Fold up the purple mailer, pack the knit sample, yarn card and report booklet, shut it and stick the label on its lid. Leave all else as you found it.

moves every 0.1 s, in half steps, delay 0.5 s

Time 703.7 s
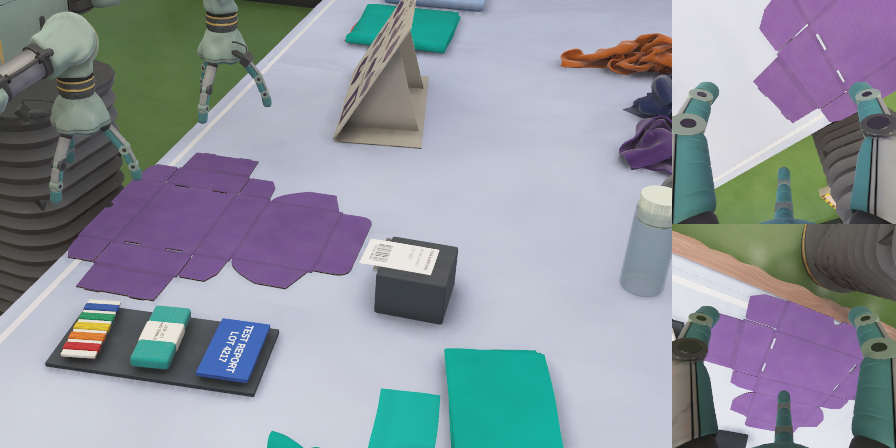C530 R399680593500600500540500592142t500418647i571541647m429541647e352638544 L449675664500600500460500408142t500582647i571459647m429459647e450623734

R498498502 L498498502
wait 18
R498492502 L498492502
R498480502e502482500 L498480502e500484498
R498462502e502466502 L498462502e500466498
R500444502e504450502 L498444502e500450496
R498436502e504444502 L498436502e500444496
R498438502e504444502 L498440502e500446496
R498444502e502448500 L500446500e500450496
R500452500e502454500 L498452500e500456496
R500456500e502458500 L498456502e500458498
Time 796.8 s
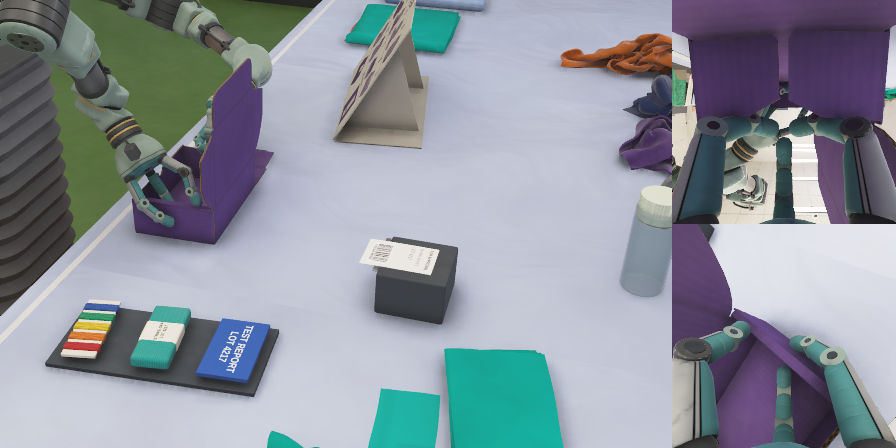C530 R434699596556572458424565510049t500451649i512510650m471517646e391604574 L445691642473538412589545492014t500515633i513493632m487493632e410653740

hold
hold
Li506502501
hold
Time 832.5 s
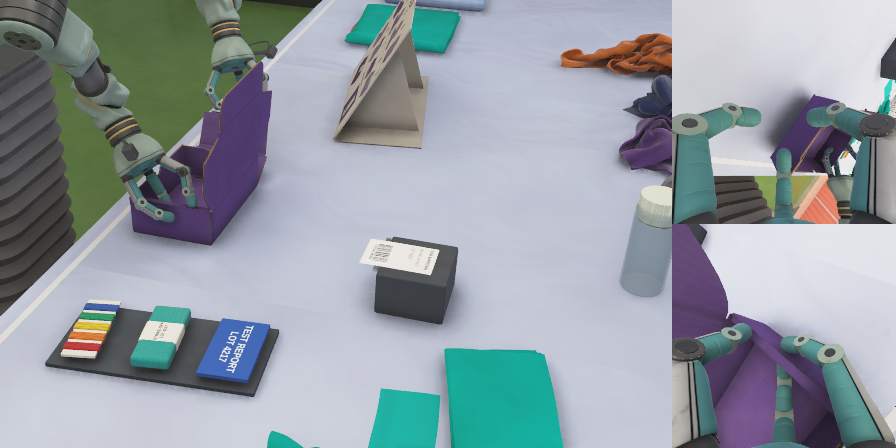C530 R433699594553574458424563513032t500453645i509499645m487508645e391604573 L457692686532579447578446468054t500535636i530483636m470482636e396630771

L489498468492508502500e510500490
L479496438482516504500
L471492412472522506500
L470488407468522507500
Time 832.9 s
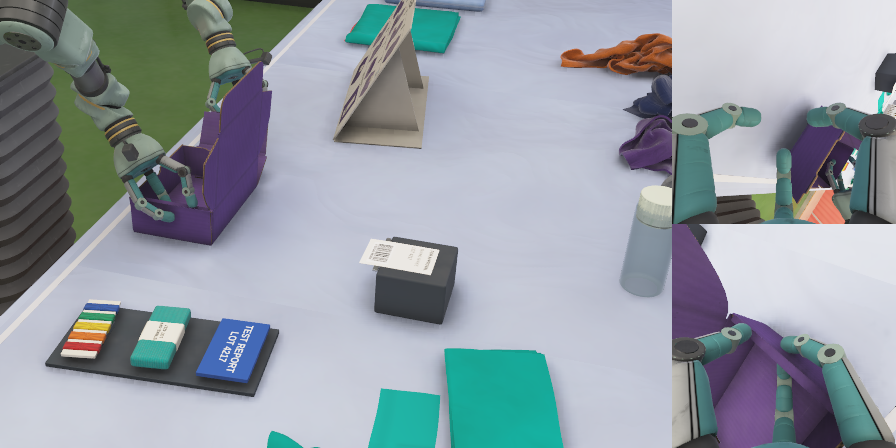C530 R433699594553574458424563513032t500453645i509499645m487508645e391604573 L457694687536577448577444470054t500535636i530483636m470482636e395631772

L470484407466522509500
L470484407466522509500
L471488412472518508500
L473492416480512506500
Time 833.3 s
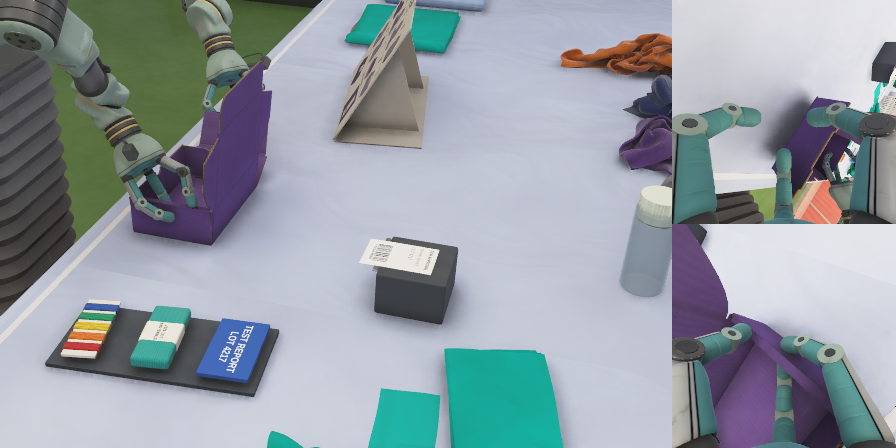C530 R433699594553574458424563513032t500453645i509499645m487508645e391604573 L455693678530573439576443469054t500535636i530483636m470482636e397632769

L477498424m499500501
L479502432500500500500
L483508442510494496500
L485508450518488494500e535480457
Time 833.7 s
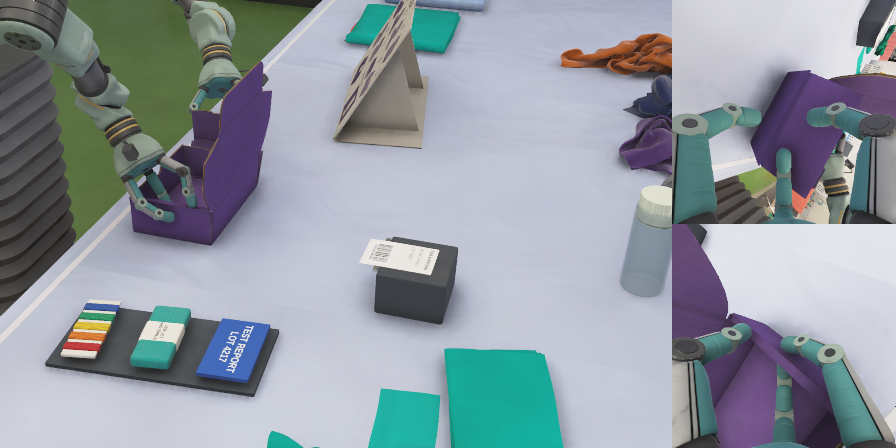C530 R433699594553574458424563513032t500453645i509499645m487508645e391604573 L449691662517560422576441471054t500535636i530483636m470482636e401639764

L489510462528482492500e535478455
L496510474536478491500m497496502
L502510482544470489500
L506512484550460489500m498496502
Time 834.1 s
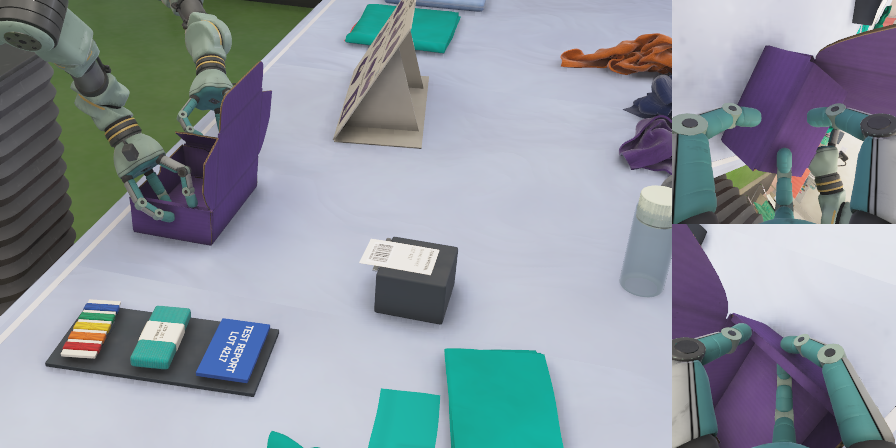C530 R433699594553574458424563513032t500453645i509499645m487508645e391604573 L446691650516558420575441471052t500535636i530483636m471484635e405640757

L510512488554454487500m499496502
L514510498552454487500
L516508510546454489500m501497501e540460395
L516506520538448491500e532460401
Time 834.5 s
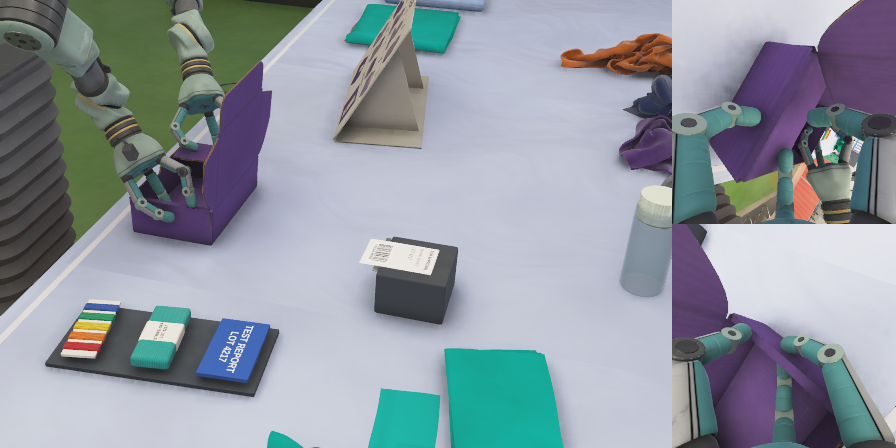C530 R433699594553574458424563513032t500453645i509499645m487508645e391604573 L445693645527572436576443469054t500535636i531483636m469484636e411637749

L512504518528448492500m502499500e525456412
L508502512516464496500
Lm505500499
L506504508m506501499
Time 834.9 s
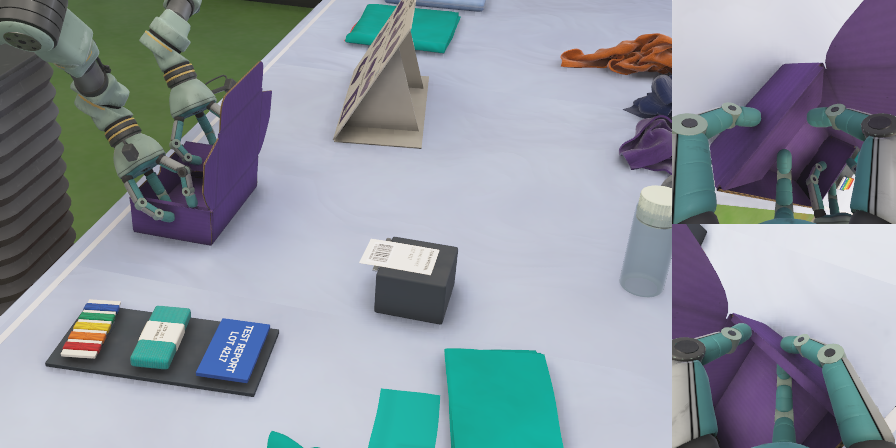C530 R433699594553574458424563513032t500453645i509499645m486508645e391604573 L447695645546584470580447473056t500535636i530483636m468481637e419632731

Lm507501499
hold
Lm509501499
Li492504504m508504504
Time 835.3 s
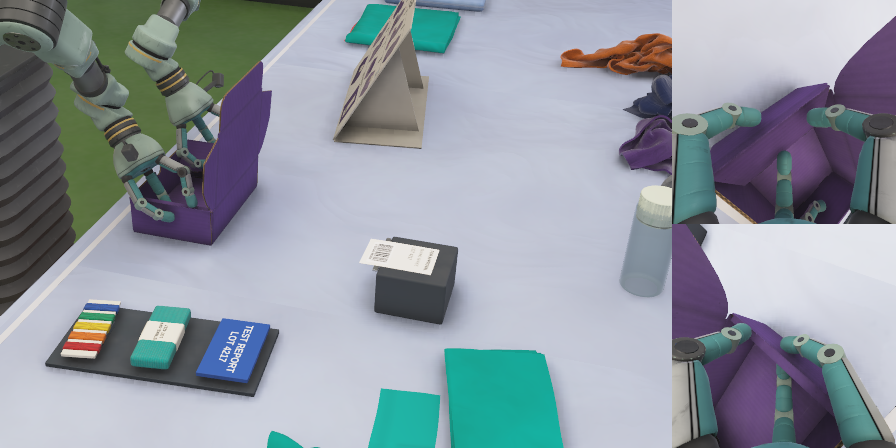C530 R433699594554574459424563513032t500453645i509499644m486508645e391604573 L449695647552585491584447486057t500535636i530483636m465480637e422626720

hold
Li488507499m508504504
Li485508495m509503504
Li484509492m511502503
Li484509490m520505493
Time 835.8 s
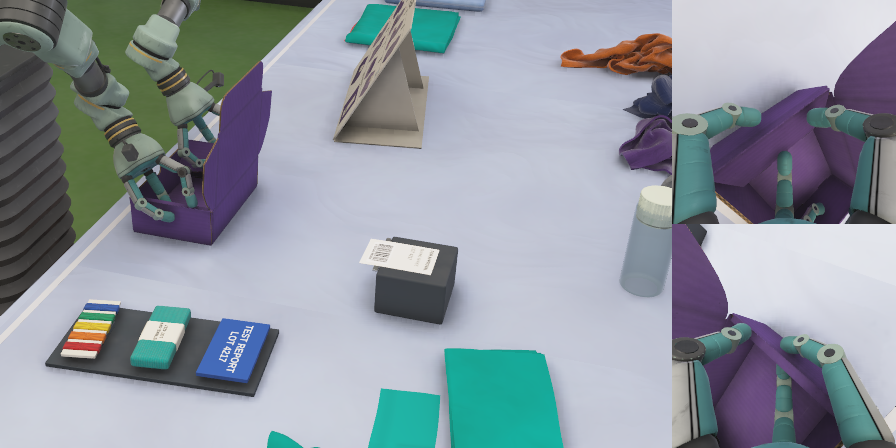C530 R433699594553574459424563513032t500453645i509499644m486508645e391604573 L449695647552585491584447486056t500535636i530483637m466482637e422626720

Li485509489m521503492
Li485508488m521503491
Li486507489m520503490
Li486506489m519503489
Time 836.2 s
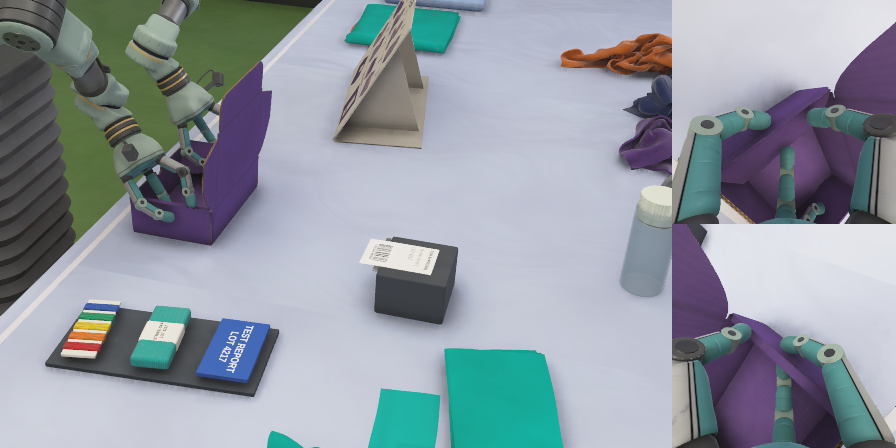C530 R433699595553574458423563513032t500453645i509499644m486508645e391604573 L449696648552585492584447486042t500535636i517490637m469486643e422626720

hold
hold
L498502498508500498500
L498508498514500496500e505486464
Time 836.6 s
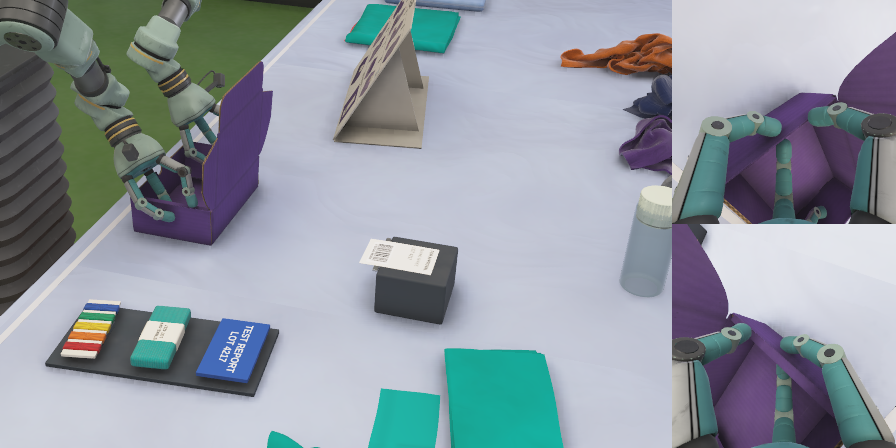C530 R433699595553574458424563513032t500453645i509499644m486508645e391604573 L449696648553585492584447486031t500537636i512495633m482489638e422626720

L498512496518500496500e507478450
L498516498520500496500e507474450
L500516498516500498500
Lm516500492
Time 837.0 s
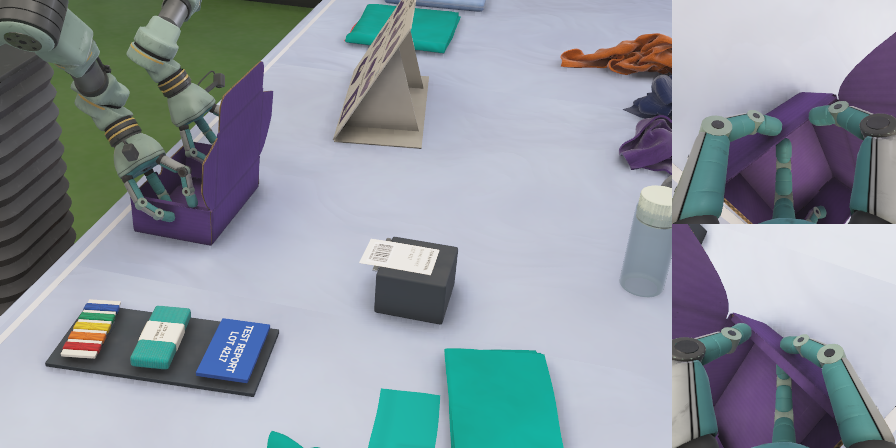C530 R433699595553574458424563513032t500453645i509499644m486508645e391604573 L449696648553585492583447486030t500537637i512496633m484490637e422626720

Lt500496500i485503490
Lm515499493
hold
L500514500
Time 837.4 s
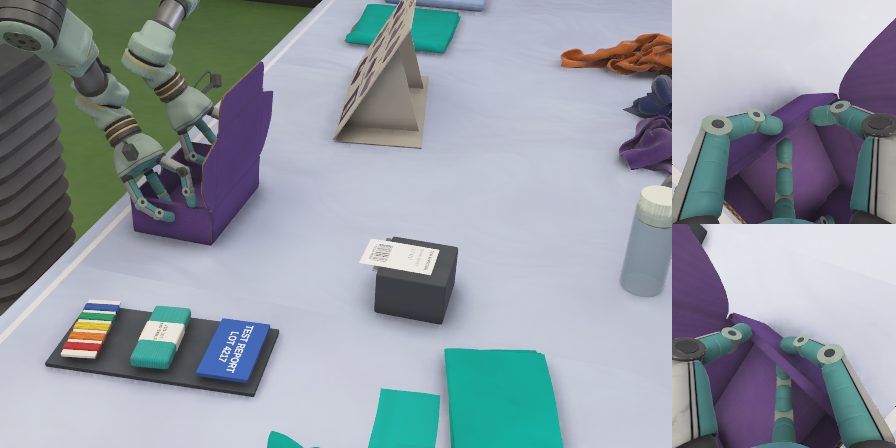C530 R433699595554573458424563513032t500452645i509499644m486508645e391604573 L449697648556583500581445481031t500539636i513497633m484492635e424621712

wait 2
L500520500
L500526502
L500530502504504504500
L500534502504506504500
L502536500506510506500
L500538500508514506500
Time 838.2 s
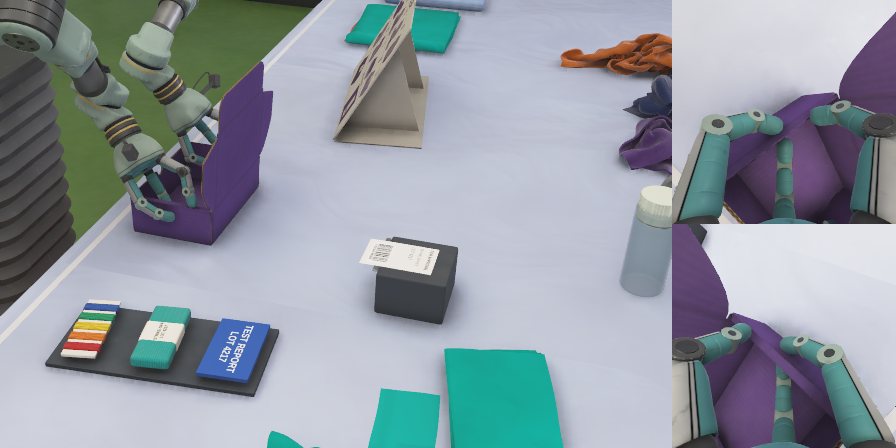C530 R433699595553574458424563513032t500453645i509499644m486508645e391604573 L449697648556583501581445481031t500539636i513497633m484492635e424621711

L500538500
L500536500508508508500
hold
L500534500
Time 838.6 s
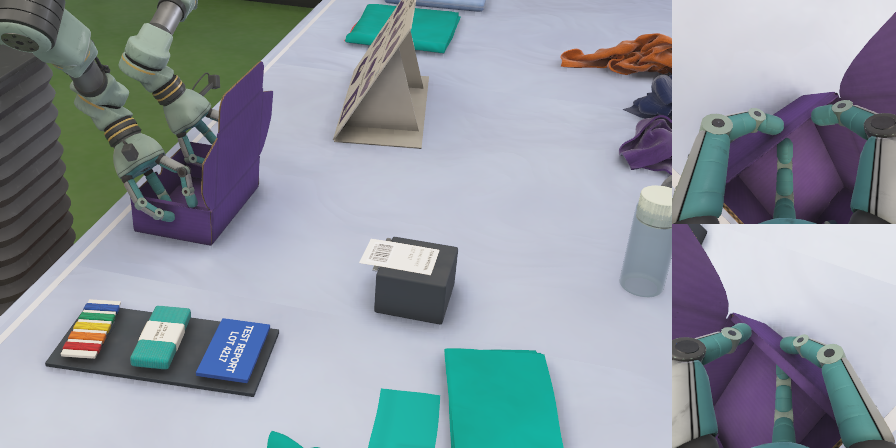C530 R433699595554574458424563513032t500453645i509499644m486508645e391604573 L449697648558582500580443480031t500540635i513499631m485492634e424622712

hold
hold
hold
hold
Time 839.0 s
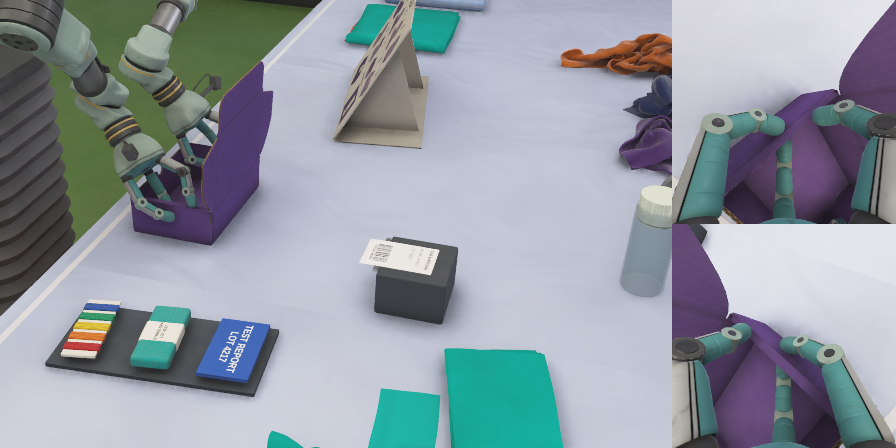C530 R433699595553574458424563513032t500453645i509499644m486508645e391604573 L449698648559581498578443474030t500540634i513499630m487492634e423622712

hold
hold
hold
hold
